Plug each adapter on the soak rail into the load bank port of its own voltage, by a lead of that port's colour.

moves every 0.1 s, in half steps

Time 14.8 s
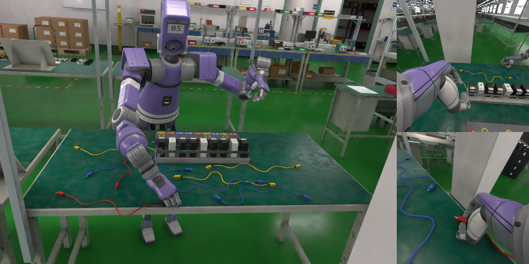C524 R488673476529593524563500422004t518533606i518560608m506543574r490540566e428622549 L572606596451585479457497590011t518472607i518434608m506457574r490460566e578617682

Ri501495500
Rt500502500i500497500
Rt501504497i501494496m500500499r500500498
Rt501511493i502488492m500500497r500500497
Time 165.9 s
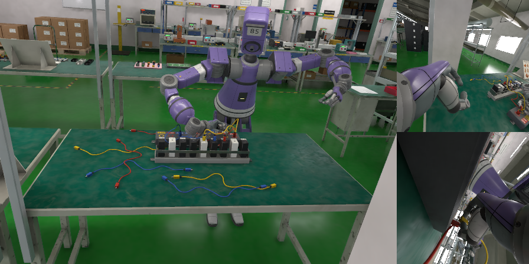C524 R552656607597523493507501600001t516535606i519557609m506545563r490543555e467605636 L664607606424564488500518598009t518470607i518436608m506457574r490460566e700564707

R507510500
R503508501
R500504500
hold
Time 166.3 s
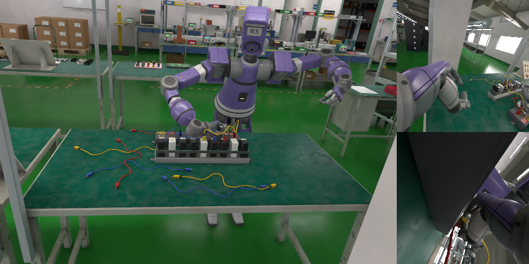C524 R553657608597523493507501600001t516535606i519557609m506545563r490543555e468606636 L664607606424564488500518598009t518470607i518436608m506457574r490460566e700564707

hold
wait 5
R500502500
hold
R497502499499498503500
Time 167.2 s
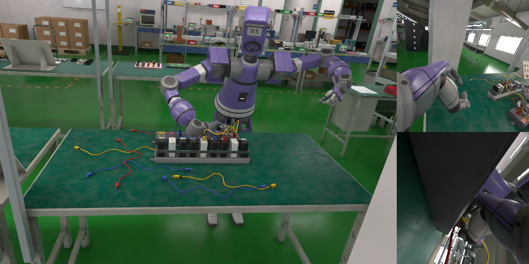C524 R553657607597523493507501600001t516535606i519557609m506545563r490543555e468606636 L664607606424564488500518598009t518470607i518436608m506457574r490460566e700564707

R497502499501498504500
R496500498500500507500
R494500499500502507500
R494500499500500507500t504519489i504480486
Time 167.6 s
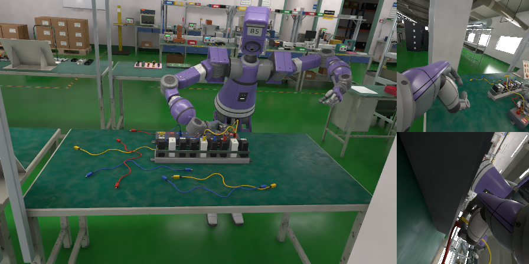C524 R552657607596528493507502600001t516535606i519557609m506545563r490543555e468605636 L664607606424564488500518598009t518470607i518436608m506457574r490460566e700564707

R493500500501500509500
R494500499501500509500
R494502499501500509500
R494502499500500507500
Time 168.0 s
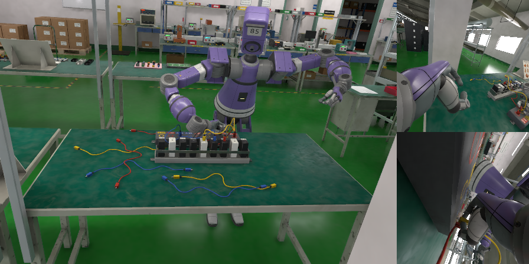C524 R551658607594534494506501600001t516535606i518558610m506545563r490543555e467604636 L664607606424564488500518598009t518470607i518436608m506457574r490460566e700564707

R494502499500500507500
R494502499502500506500
R494502499501500504500
hold
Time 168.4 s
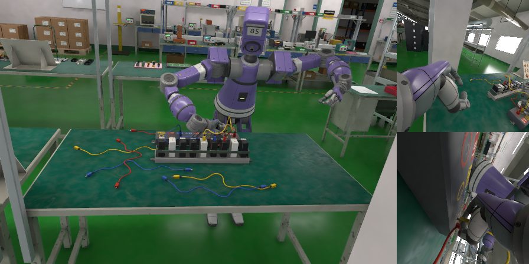C524 R550658607592538494506501600000t516536606i518558610m506545563r490543555e467603636 L664607606424564488500518598009t518470607i518436608m506457574r490460566e700564707

hold
hold
hold
hold
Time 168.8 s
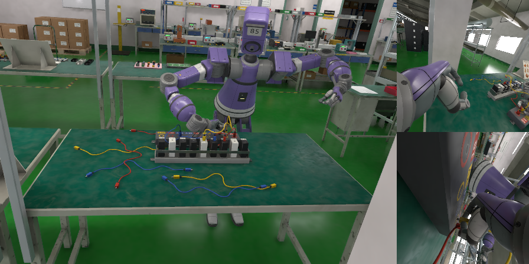C524 R550658607592538494506501600000t516536606i518558610m506545563r490543555e467603636 L664607606424564488500518598009t518470607i518436608m506457574r490460566e700564707

hold
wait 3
R499504496507500500500
R500508493513500498500
R501510494510500501500
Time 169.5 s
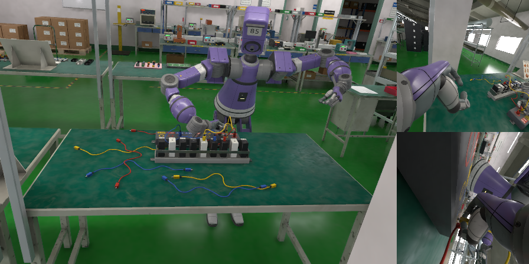C524 R551658607593537496506495600000t516537606i518558610m506545563r490543555e468604635 L664607606424564488500518598009t518470607i518436608m506457574r490460566e700564707

R499512496
R498512497500500500500
R498512497
R498514497
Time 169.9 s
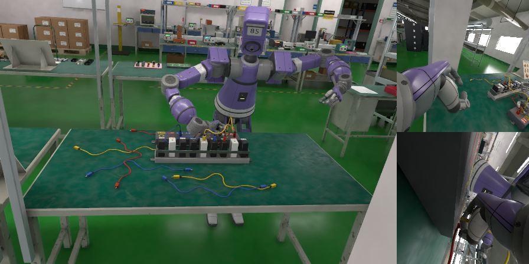C524 R551659607593538497506494600000t515537606i518558609m506545563r490543555e469604634 L664607606424564488500518598009t518470607i518436608m506457574r490460566e700564707

R498514497
R496516498
hold
R498512497
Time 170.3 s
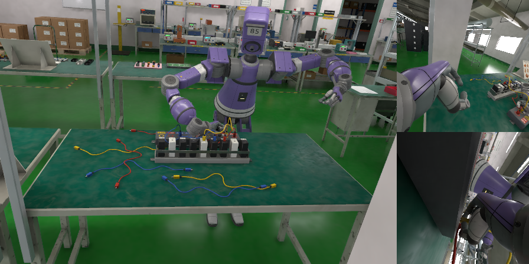C524 R551660607593538497506494600000t514537605i518558609m506545563r490543555e469605634 L664607606424564488500518598009t518470607i518436608m506457574r490460566e700564707

hold
hold
R499506496t505514492i504482489m500501500
R499500498t504510495i503486492
R500496500t504507497i502489494
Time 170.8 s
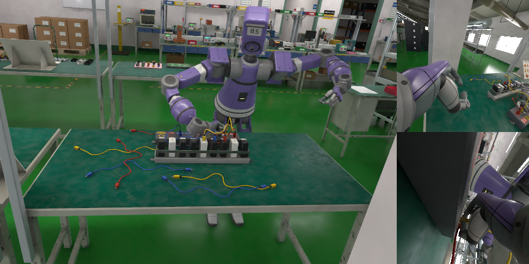C524 R551660607592538496506494600000t515536606i518557609m506545563r490543555e469605634 L664607606424564488500518598009t518470607i518436608m506457574r490460566e700564707

R502494499t503506498i502490495
Rt503505498i502492496
Rt501504498i501493496
Rt501503498m500499501r500499501
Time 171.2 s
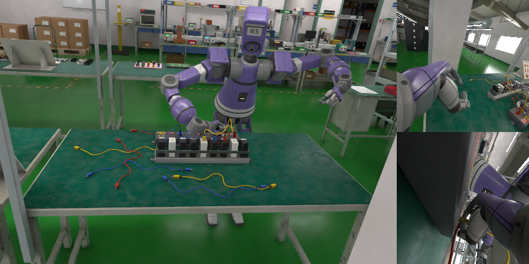C524 R551659607592538496506495600001t517535606i518557609m506545563r490543555e468604634 L664607606424564488500518598009t518470607i518436608m506457574r490460566e700564707

Rt501503499i501494497m500499502r500499502
Rm500499503r500499503
Rt500503499m500499503r500499503
Ri500495498m500500503r500499503
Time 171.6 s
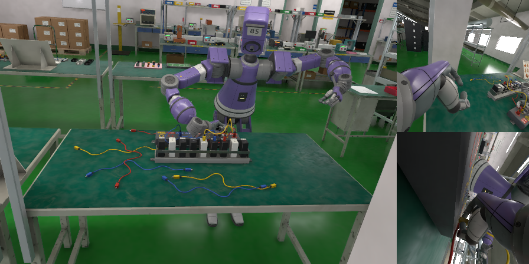C524 R551659607593538496506495600001t517534606i519557609m506544566r490542559e468604634 L664607606424564488500518598009t518470607i518436608m506457574r490460566e700564707

Rm500500503
hold
Rt500501500i500498498m500500502r500499502
Rt500498500i500503498m500500502r500499504
Rt500496501i499506498m500501504r500499505
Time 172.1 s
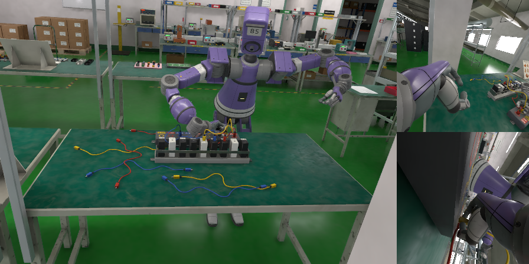C524 R551659607593538496506495600003t517533606i518559608m506544569r490540563e468604634 L664607606424564488500518598009t518470607i518436608m506457574r490460566e700564707

Rt500495501i499506499r500500504
Rt500496500m500500502
R498498501m500500502r500500501
R491490501t500500499
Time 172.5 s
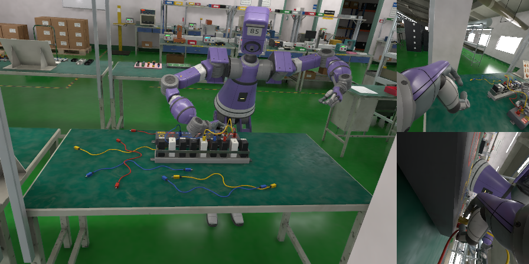C524 R550658607593538496506495600010t517529607i518565608m506544573r490540566e468604634 L664607606424564488500518598009t518470607i518436608m506457574r490460566e700564707

R482478502m500500501
R475468502i500499500m500499501
R474466500
R481474500
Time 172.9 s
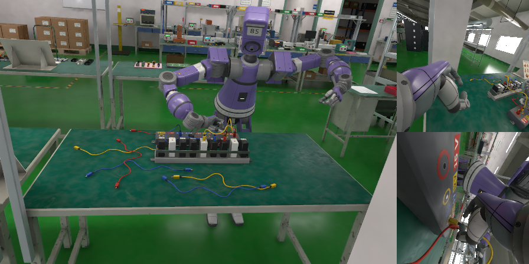C524 R545652607592538496506495600009t517530606i518564608m506543574r490540566e465601638 L664607606424564488500518598009t518470607i518436608m506457574r490460566e700564707

R488484500
hold
R497498499
hold
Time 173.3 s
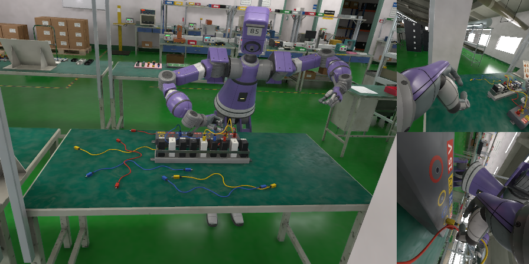C524 R544650607592538496506495600009t517530606i518564608m506543574r490540566e464600639 L664607606424564488500518598009t518470607i518436608m506457574r490460566e700564707

hold
hold
R510512501
R517524501
R523532499e514510481
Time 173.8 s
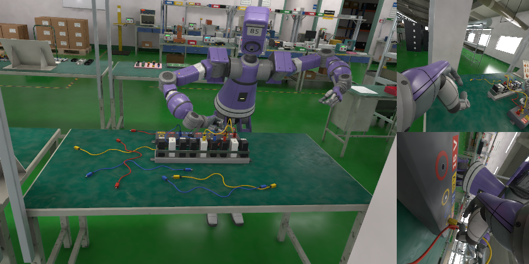C524 R546653607593538497506495600009t517530606i518564608m506543574r490540566e466601637 L664607606424564488500518598009t518470607i518436608m506457574r490460566e700564707

R523532499
R519524500
R513518501
hold
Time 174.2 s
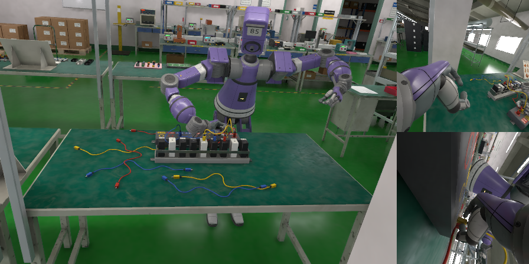C524 R550658607593538497506495600009t517530606i518564608m506543574r490540566e468603634 L664607606424564488500518598009t518470607i518436608m506457574r490460566e700564707

R502502499
Rt500502500i500497500
Rt501505500i501495500
Ri501495500
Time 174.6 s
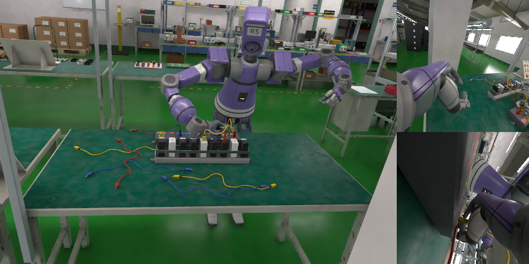C524 R550659607593538496506495600006t517532606i518562608m506543574r490540566e468604634 L664607606424564488500518598009t518470607i518436608m506457574r490460566e700564707

Rt500503500i500495500
Rt500502500i500495500
Rt500500499i500497498
Rt501509495i502489494m500500498r500500498
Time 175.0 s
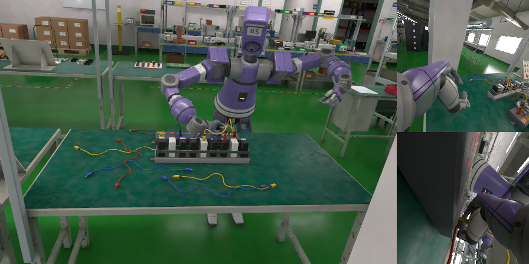C524 R550659607593538496506495600002t517533606i518558608m506543574r490540566e468604634 L664607606424564488500518598009t518470607i518436608m506457574r490460566e700564707

Rt502517491i504483489m500500497r500500497
Rt502518490i504482488m500500497
Rt502519489m500500497r500500497
Ri504481487m500500497r500500497
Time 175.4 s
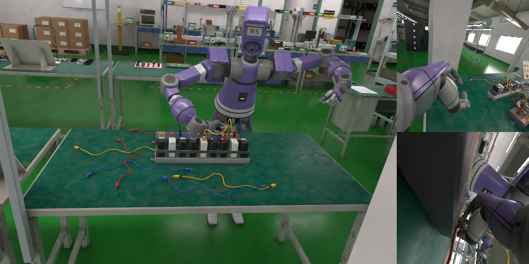C524 R550659607593538496506495600001t518535606i518557608m506543570r490540562e468604634 L664607606424564488500518598009t518470607i518436608m506457574r490460566e700564707

Rm500500497
Rm500500497r500500497
hold
Rm500500497r500501497
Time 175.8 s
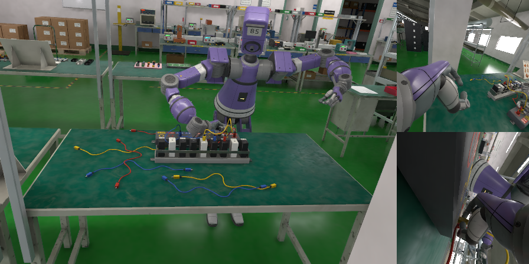C524 R550659607593538496506495600001t518535606i519557609m506543567r490540559e468604634 L664607606424564488500518598009t518470607i518436608m506457574r490460566e700564707

hold
R500502500
R500504500m500501498r500501499
R499506498
